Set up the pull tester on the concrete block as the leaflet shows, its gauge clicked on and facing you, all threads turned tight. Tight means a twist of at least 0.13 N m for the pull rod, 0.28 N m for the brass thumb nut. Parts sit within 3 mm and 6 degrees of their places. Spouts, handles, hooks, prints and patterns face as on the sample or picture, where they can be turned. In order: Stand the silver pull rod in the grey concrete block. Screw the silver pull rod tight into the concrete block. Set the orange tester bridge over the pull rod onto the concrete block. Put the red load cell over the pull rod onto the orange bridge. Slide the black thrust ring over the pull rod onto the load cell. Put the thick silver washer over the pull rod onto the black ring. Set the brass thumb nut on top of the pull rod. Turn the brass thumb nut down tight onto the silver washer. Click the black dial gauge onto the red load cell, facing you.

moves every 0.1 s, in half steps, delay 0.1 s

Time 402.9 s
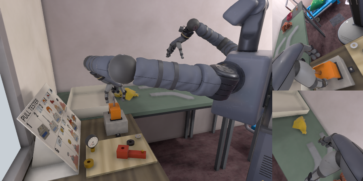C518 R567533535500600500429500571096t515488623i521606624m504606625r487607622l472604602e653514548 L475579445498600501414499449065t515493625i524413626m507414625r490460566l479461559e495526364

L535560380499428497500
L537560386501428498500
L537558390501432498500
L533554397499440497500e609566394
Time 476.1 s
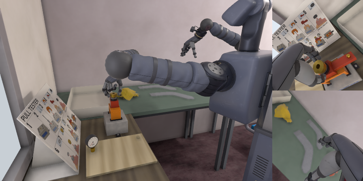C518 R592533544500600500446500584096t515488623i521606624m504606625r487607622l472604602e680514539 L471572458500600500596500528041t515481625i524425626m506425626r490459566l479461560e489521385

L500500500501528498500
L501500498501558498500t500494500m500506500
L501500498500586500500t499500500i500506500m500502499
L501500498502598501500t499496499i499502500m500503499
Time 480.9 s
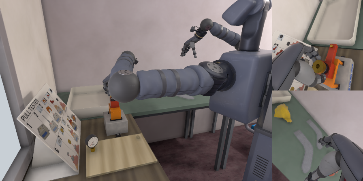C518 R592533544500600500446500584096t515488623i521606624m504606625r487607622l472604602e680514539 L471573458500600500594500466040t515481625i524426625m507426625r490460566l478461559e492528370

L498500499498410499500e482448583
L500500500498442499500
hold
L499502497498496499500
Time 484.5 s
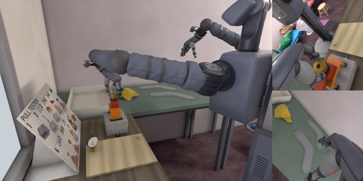C518 R592532544500600500446500584096t515488623i521606624m504606625r487607622l472604602e680514539 L471573458501600500406500535032t515477625i524430625m506430625r490457556l478458551e487521404

L501500498500440500500t501503500i500496500m500497500
L499500497500420500500t501503500i500496500m500496500
L499500497500410500500i500498500m500497500e503510424
L501500498500406500500r500501502l500501501
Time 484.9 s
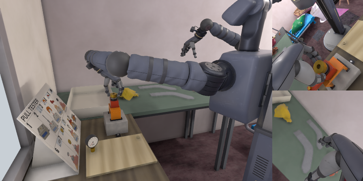C518 R592533544500600500446500584096t515488623i521606624m504606625r487607622l472604602e680514539 L471573458500600500401500488039t515481625i524426625m506427625r490458556l478458551e487523392

L502498501500406500500r500501506l501503503
L500498500502408501500r500501505l501503504
L500500500501408503500l501502506
L501500498500408500500r500500502
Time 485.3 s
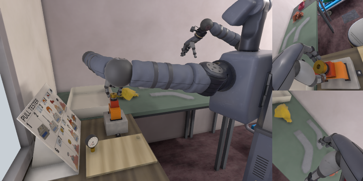C518 R592533544500600500446500584096t515488623i521606624m504606625r487607622l472604602e680514539 L471573458500600500431500428041t515481625i524426625m506426625r490459561l479461554e490529373

L500500500500408500500r500500502
L500500500500408500500r500500502l500500502
L502500501500408500500r500500502l500500502
L502498501500408500500r500500502
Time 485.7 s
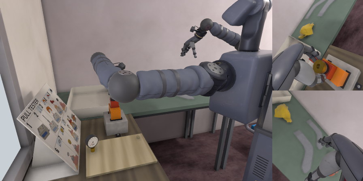C518 R592532544500600500446500584096t515488623i521606624m504606625r487607622l472604602e680514539 L471573458500600499491499400041t515481625i524426625m506426625r490459563l479461558e495536361

L500500500500408500500r500500502
L500500500500408500500
L500500500500406500500r500500501
L499500502500406500500
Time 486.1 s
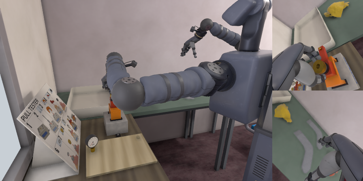C518 R592532544500600500446500584096t515488623i521606624m504606625r487607622l472604602e680514539 L471573458501600499555499417041t515481625i524426625m506426625r490459565l479461559e496536360

L499500502499408502500e481464544
L499500502499414502500
L498498499499444502500
L500502500500478500500
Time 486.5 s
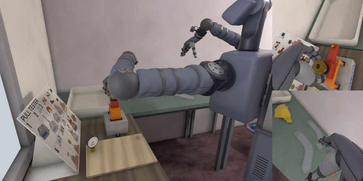C518 R592532544500600500446500584096t515488623i521606624m504606625r487607622l472604602e680514539 L471573458500600500594500465041t515481625i524426625m506426625r490459566l479461559e492530369

hold
hold
hold
hold
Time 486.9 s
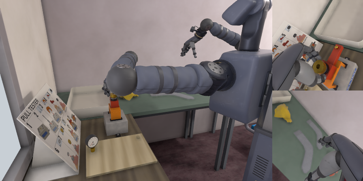C518 R592532544500600500446500584096t515488623i521606624m504606625r487607622l472604602e680514539 L471573458500600500595500470041t515481625i524426625m506426625r490459566l479461559e492530369

L500500500498504499500t500494499i500504500m500505500
L501500498500508500500
L501500498500516500500t500494500i500504500
L500500500500524500500t500501500i500504500
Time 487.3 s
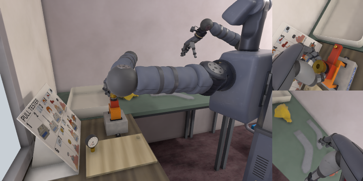C518 R592533544500600500446500584096t515488623i521606624m504606625r487607622l472604602e680514539 L471573458500600500593500464034t515478624i524429625m506429625r490459566l479461559e492530368

L500500500500544500500t500494499i500503499m500503499
L500500500501564498500t501480495i499509498m500509497r500500498l500499498
L501498498501574498500t503468489i498514496m499515494r500500497l501500497
L500498500502574501500t503467488i498516496m499516494
